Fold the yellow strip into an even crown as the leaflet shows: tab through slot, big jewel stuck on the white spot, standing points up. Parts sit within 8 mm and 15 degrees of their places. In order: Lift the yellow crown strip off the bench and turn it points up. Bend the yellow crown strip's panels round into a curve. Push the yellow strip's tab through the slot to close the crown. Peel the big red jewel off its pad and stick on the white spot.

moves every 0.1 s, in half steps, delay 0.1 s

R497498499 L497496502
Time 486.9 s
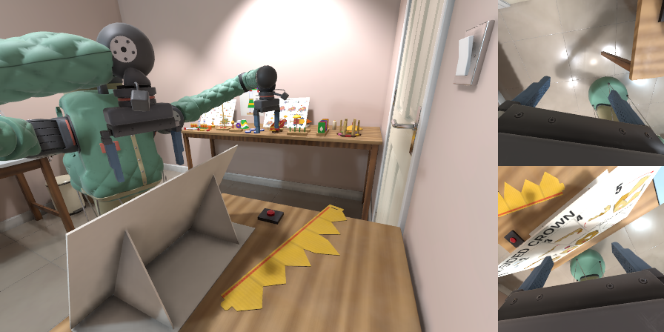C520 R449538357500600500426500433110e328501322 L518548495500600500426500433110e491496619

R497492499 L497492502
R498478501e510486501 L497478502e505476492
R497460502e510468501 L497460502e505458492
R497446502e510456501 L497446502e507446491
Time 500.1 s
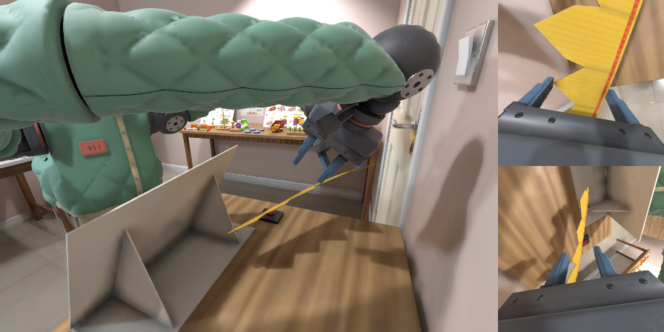C520 R529541355465580549430443542047e423493303 L566561397527580446464560572099e527490548

R524528548506534515500e535534527 L504488507485506492500
R516528546505534518496 L501490506485504494500
R508522536504530516500 L500492504487502493500
R500520530504526511500 L499492503490502494500
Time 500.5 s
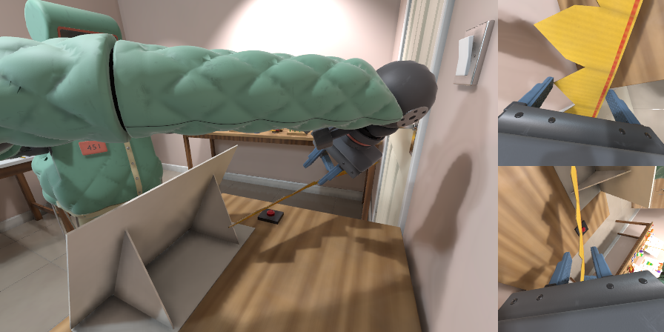C520 R534547364468574559448434554037e426497305 L567559398529573438470569566099e525498554

R497514520504518507500 L497494504493502495500
R494506510502512504500 L496494502495500498500
R496500505 L496496502
R496498502500502500500
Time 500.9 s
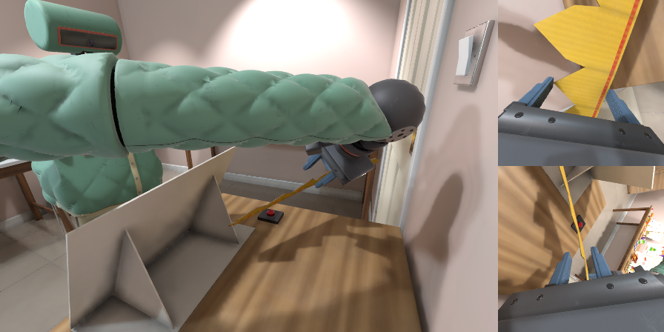C520 R534549367471572563457431558037e425498303 L567559398530570435471572563099e524502557

hold
hold
R497496499
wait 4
R496496500
R493494499
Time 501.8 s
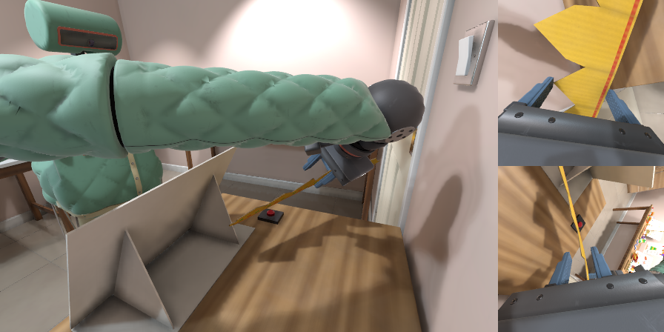C520 R534549367471572564457431558037e425499304 L567559398530570435471572563099e524502556

hold
hold
hold
R493510513500500500495
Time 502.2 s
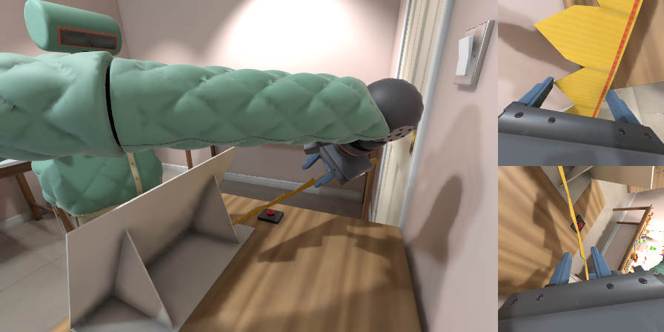C520 R533549367471572564457431558037e425498303 L567559398530570435471572563099e524502556

R487526526500500500488
R479546541
R477556549500498500484
R476558552
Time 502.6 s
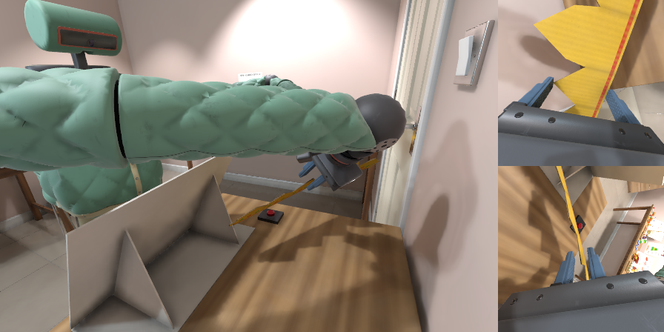C520 R530558375471572563456431558020e425502302 L567559398530570435471572563099e524502556

R478546544e516524512
R484530529e513516511
R489516517e513516511
R493506508e512520509
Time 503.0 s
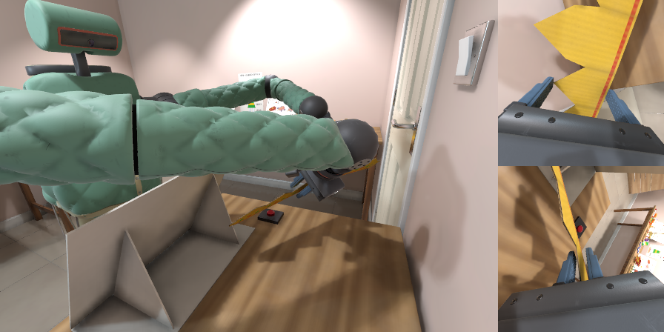C520 R527566381471572563456431558020e426505303 L567559398530570435471572563099e524502556

R495500503500500500497e513512511
Re513512511
R497496499
R497496499500500500483
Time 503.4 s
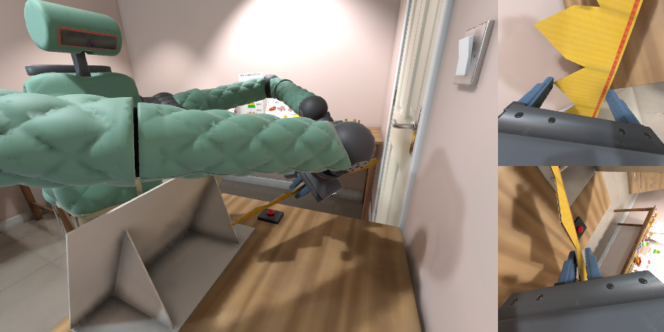C520 R527566382470572563456431558017e426505303 L567559398530570435471572563099e524502556

hold
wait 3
L497496499500500500511
hold
hold
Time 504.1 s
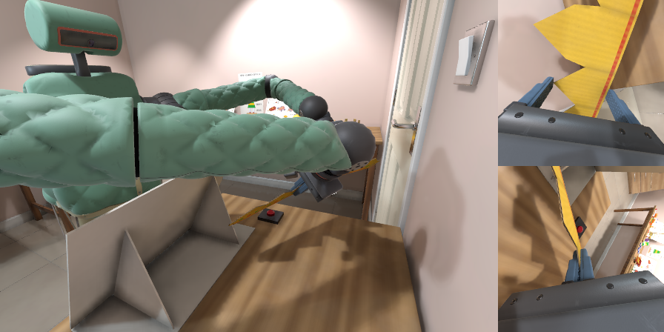C520 R527566382470572563456431558001e426505303 L567559398530570435471572564107e524501556

L496496502
hold
hold
hold
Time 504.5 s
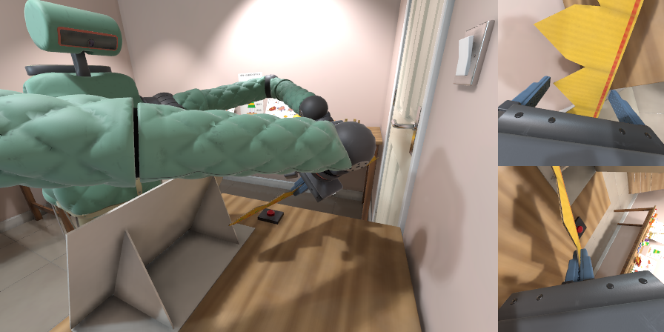C520 R527566382470572563456431558001e426505303 L567559398530570435471572563110e524502556

R491486500494500497500 L486478508505498502500
R485472501489498492500 L475456516514494504500
R477454503482494487500 L461426525522490506500
R471446505476492486500 L454410532528486510500e500448487
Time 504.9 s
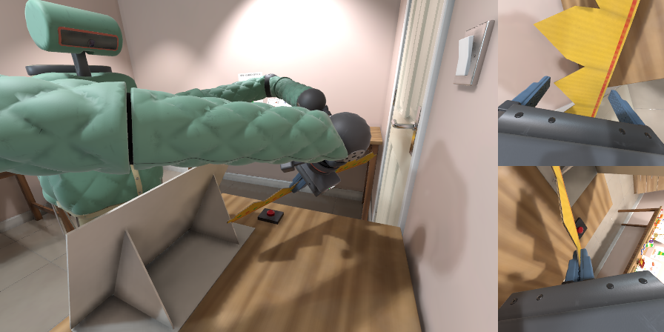C520 R525562382473577557452437562001e423498302 L563551401530576442466565568110e523498557

R468438504473492483500 L454402545531482511500e495440487
R470438503473492483500 L458406557532478512493e492440489
R468436504473492483500 L468406563532476512500e490438490
R467434506473492483500 L477408563531478515468
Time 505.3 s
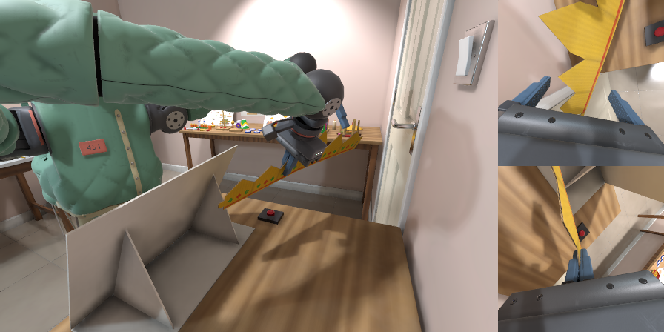C520 R519549383480590540442457569001e418479303 L555532412530588464451547574103e521489556

R465430507470492482500 L485408560529478520500
R465430507470490482500 L488414554529480523469
R464428508470490482500e476410536 L491424546528482526500
R464428508470490482500 L487434539525486530484
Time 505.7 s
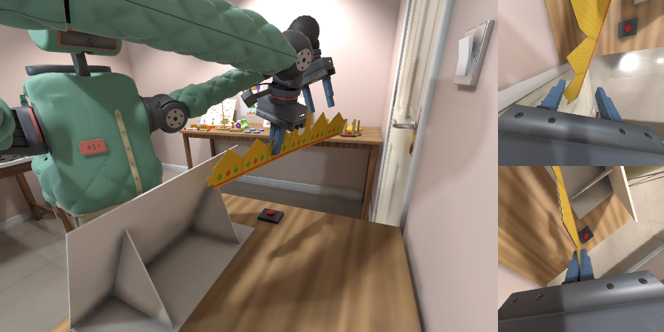C520 R513537384489597521434477572001e413465306 L553517422521596484437526573051e518479555

R467436506474492485500 L480446529520490528500
R472446506477494487500 L474456523515492524500
R480460504484496491500 L476468515511494517500
R486474503490496494500 L483480511508496511500
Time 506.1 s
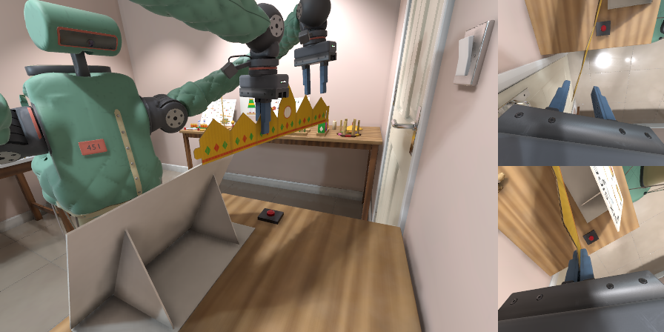C520 R507526386499600503429497570001e406447312 L549507428504600497429505571041e516469551

R492488502 L489488506
hold
hold
hold
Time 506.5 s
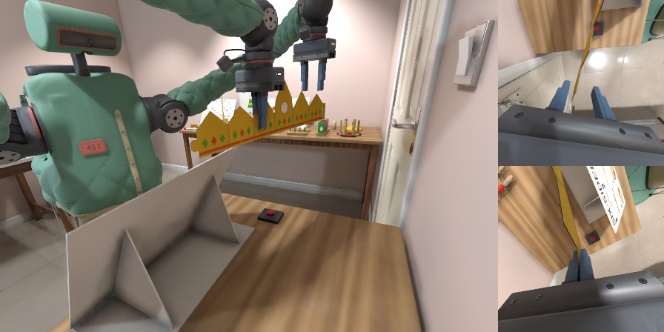C520 R506524386500600500428500570001e404444314 L548506429501600500429500570041e516466550

hold
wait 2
L499512498504502498495
L501530497506504494487e513502482
L503552496510506493500e516506480
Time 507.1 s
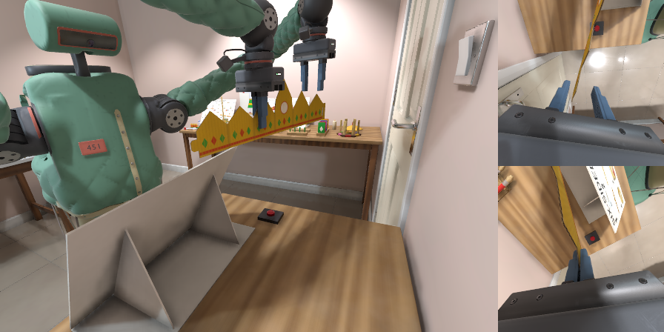C520 R506524386500600500428500570001e404444314 L548508429501600501429500571039e516466549

L503564496510506493493
L502564499
L501554502
L500538504
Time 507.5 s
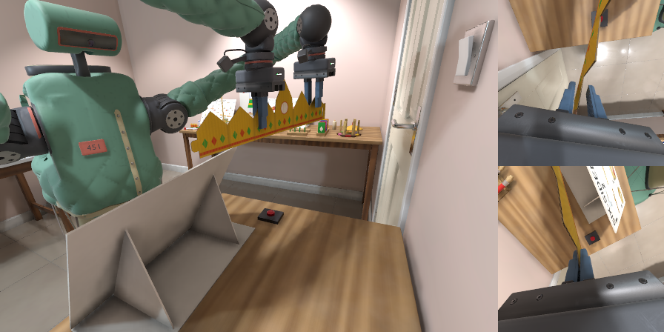C520 R506524386500600500428500570001e404444314 L549521428505600506431499573022e519469548

L497520504
L496506500
L496500497499500498497
L497496499
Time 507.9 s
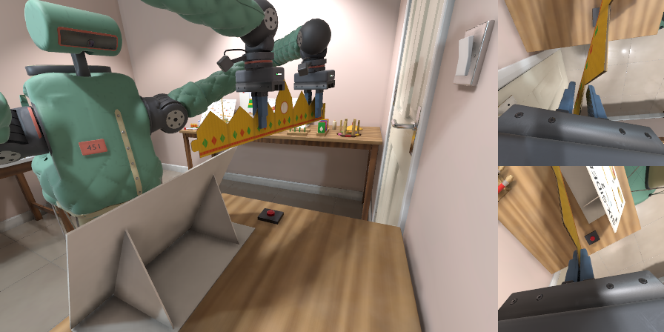C520 R506524386500600500428500570001e404444314 L550525429505600506431499573022e519470548

L498496501500500500479
hold
hold
L496496500
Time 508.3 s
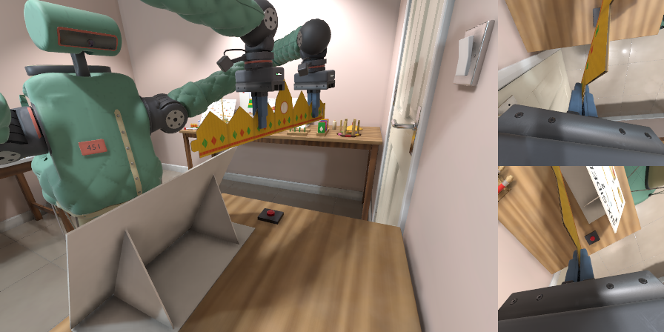C520 R506524386500600500428500570001e404444314 L550525428506600506431499573001e519471549

R496496500499502498500
R493496499499508498500 L493496499500492500500
R488496502499516498500 L488496499500484500500
R483496507499526498500 L482496501500474500500
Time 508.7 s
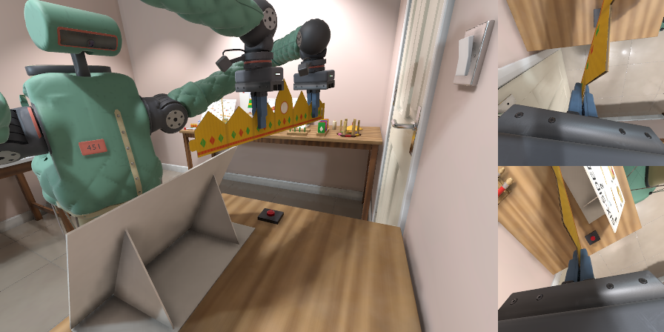C520 R506524386500600500431500572001e404443314 L549525428506600506429500570001e519470549

R480496509499532498500e502482520 L478496501500466500500
R482496512500536500500e503480521 L472498499500462500500
R483498514500536500500e505482522 L470498496501462502500
R484498516499536498500e506482524 L471498493501462502500
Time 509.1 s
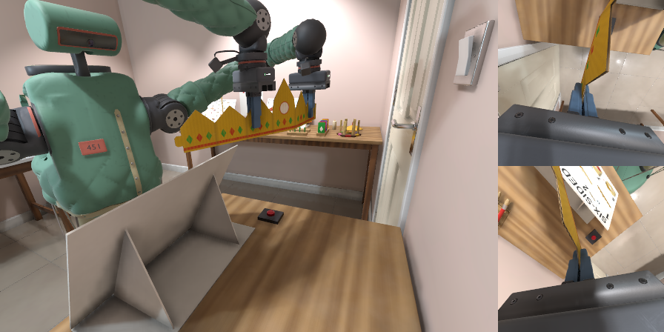C520 R502524388500600500452500588001e401437317 L544526428504600507413500548001e518468548

R485498515497536499500e505482527 L470498491500464500500
R488496516499534498500e507486526 L472496490500468500500
R490496515499528498500e509488525 L475496491501472502500
R492496511500520500500 L481494494503480501500
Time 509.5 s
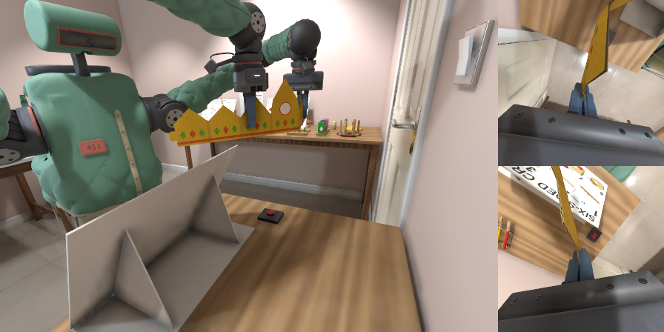C520 R500523391500600500474500597001e399432322 L540526426502600507404500527001e517464546

R495498507499514498500 L486496496503488501500
R490498507497514499500 L494496494501488502500
R482496512497518499500 L496498488501484502500
R473496521497526499500 L496496484501474502500
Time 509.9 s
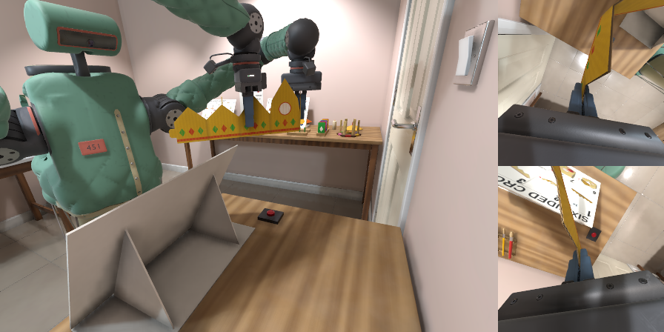C520 R499523393500600500484500599001e399431323 L539526425501600507402500518001e517462545

R468498529499534498500 L492496477503468501500
R468498533497536499500 L490496473503464501500e507470458
R469496535497538499500 L490496469503464501500
R475496534497534499500e502472545 L491496471501468502500
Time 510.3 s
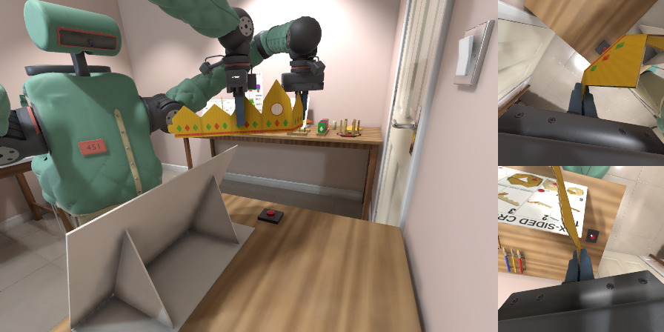C520 R493524399500600500507500600001e397425328 L538526420500600508400500495001e517456540

R481498528496528497500e505478538 L489496476503474501500
R486498521496520497500e507486530 L490496485503480501500
R491498512497512499500e509494520 L491496491503488501500
Re509498513
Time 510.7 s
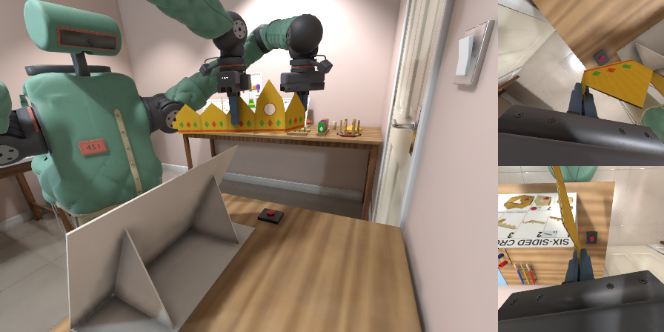C520 R490523405500600500526500597001e395420335 L536526415499600507402500478001e516451535

hold
hold
hold
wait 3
R495496487497504499500 L487496514501496502500
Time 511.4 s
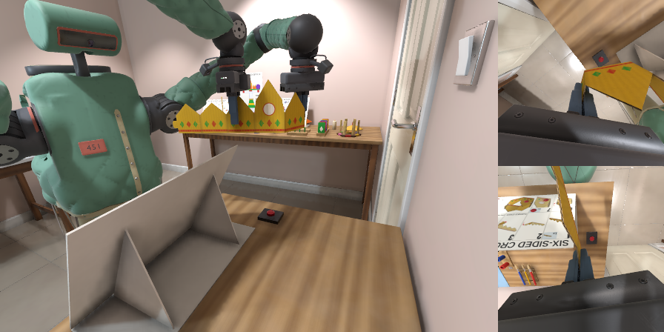C520 R490523405500600500527500596001e395419336 L536526415499600507403500477001e516451534

R496496475497510499500 L475496529501492502500
R501496463497514499500 L458494543503488501500
R505496459497516499500 L444494548503486501500
R512498459497516499500e506508494 L440496544503488501500
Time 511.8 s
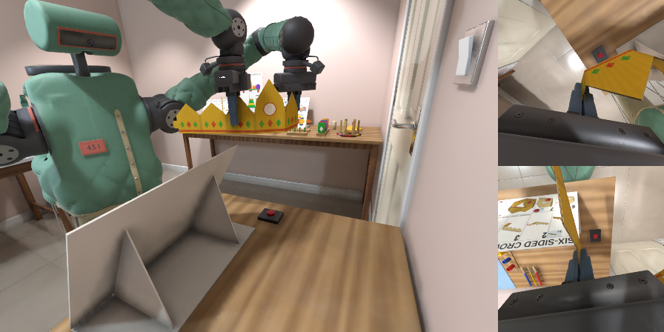C520 R490523399500600500534500594001e393419335 L531525421498600507404500471001e514453540

R513498470497514499500e513508500 L446496534503490501500
R513498482e516506505 L460496522504492503500
R506498490497504499500e515506506 L473496513502496504500
R495498496497496499500e510506501 L488496507501506502500
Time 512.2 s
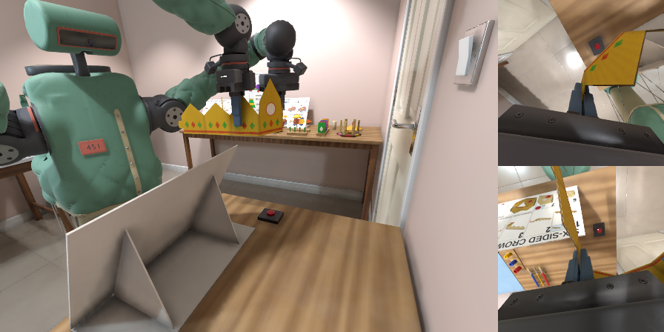C520 R493523394500600500541500591001e392419333 L521525428498600507407500464001e512457548

R484498500497486499500e505506493 L500496504503516501500
R472498499497474499500e500510484 L506494503503528501500
R465498499497466499500e498514476 L508496502501536502500
R463498499497462499500e497516474 L510496501501538502500
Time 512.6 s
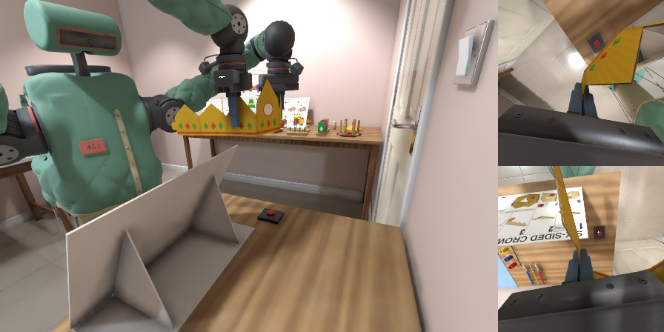C520 R490523394500600500529500596001e391420330 L522525428499600507402501478001e512458549

R467498502497464499500e500516475 L510496501501538502500
R471498505497468499500e502516478 L507496501501534502500
R475498504497472499500e505514484 L504496500501528502500
R480498502497480499500e506512490 L503496501501520502500
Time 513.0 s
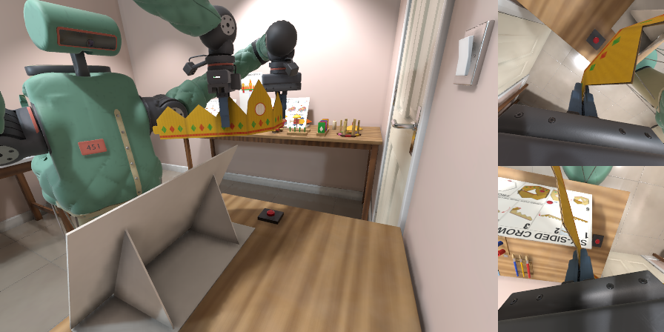C520 R484523394500600499505501600001e388422325 L524525428501600507400501503001e514462550

R487498500500488500515e509508495 L500496500503514501500
R494498501500494500500e512506501
R496496500
hold
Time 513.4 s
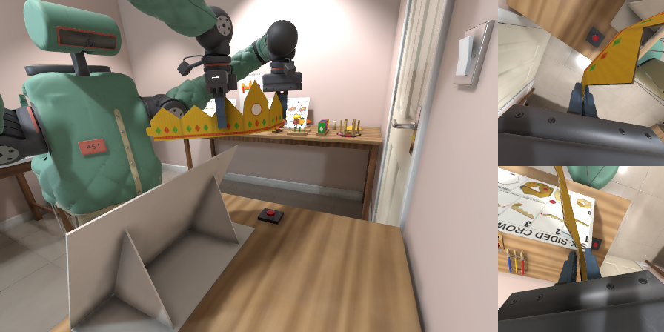C520 R482523394500600500497500600016e387423323 L525525428501600508401500512001e514462549

R494496501 L498496501
R487498500 L508496502
R475498500 L522496502
R465496498 L532498501
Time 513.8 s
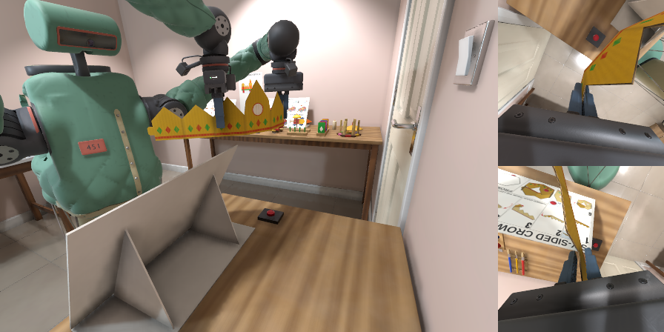C520 R480523395500600499497501600016e386422322 L527525429501600508401500512001e515463549

R461496499 L535498501
R467496498 L526496502
R479496500 L517496502
R489498501
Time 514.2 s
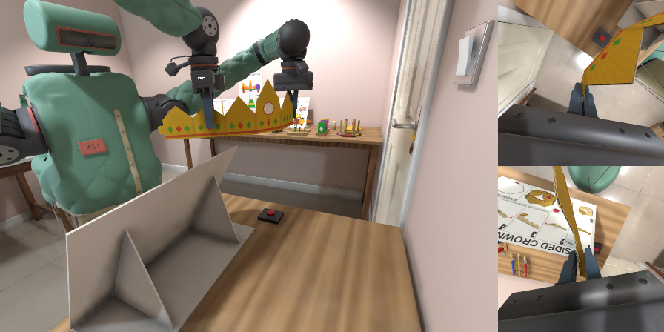C520 R474523394500600499497501600016e382421321 L533525429501600508401500512001e515463549

hold
hold
R497496499500500500484
hold
